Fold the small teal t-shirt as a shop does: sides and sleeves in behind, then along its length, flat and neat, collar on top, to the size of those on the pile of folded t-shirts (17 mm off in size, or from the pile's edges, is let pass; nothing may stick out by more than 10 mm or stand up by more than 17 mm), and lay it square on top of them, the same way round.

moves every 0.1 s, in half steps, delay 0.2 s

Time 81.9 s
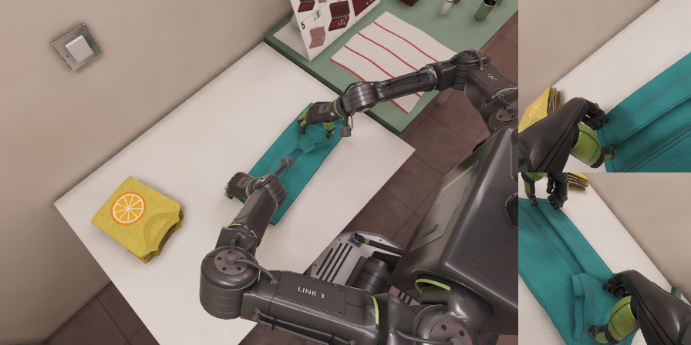C566 R540731391503600499404503529070t515505624i521589625m504592626r487589622l473591609e636675404 L484730339502600498580497440040t515481624i521426625m504426625r487425622l472424609e486637265

R505498496m500504500r500504500 L503498495
R505498496 L503498495i500499500
R505498496
Rm500499500
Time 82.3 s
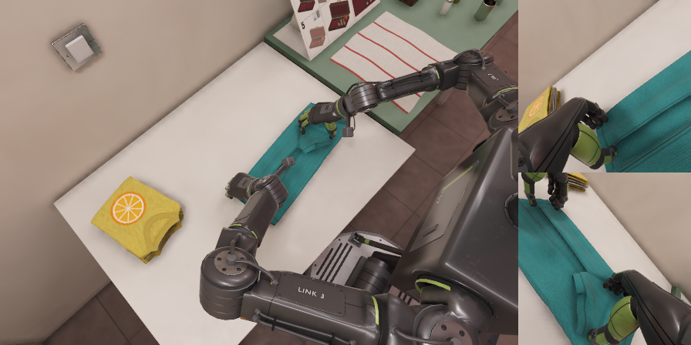C566 R541731390502600499404503529080t515500624i521594625m504598625r487594622l473594607e638674404 L485730339502600498580497441045t515483624i521423625m504423625r487422622l472420609e486637264

hold
Rm500498500
Ri500499500m500497500l499501500
R499494497m500496500 L501496498
R501488498t501501500m500497500r500499500 L501490498
R501482498m500497500 L501486498
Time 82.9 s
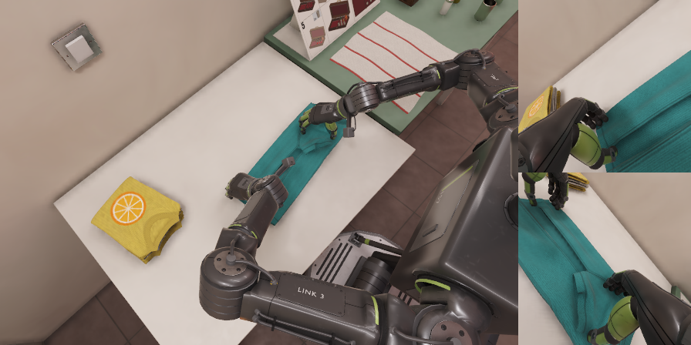C566 R542731390503600499404503529080t514500624i521594625m504596625r487595622l472595607e638674404 L485730339502600498580497441046t515484624i521423625m504423625r487422622l472420609e486637264

R501480498i500499500r500498500l500499500 L501482498
R499478497t500501500 L499480497
R499476497t500502500i500498500m500498500r500498500l501500500 L499478497
R502478497502496501500l500497501 L501476498
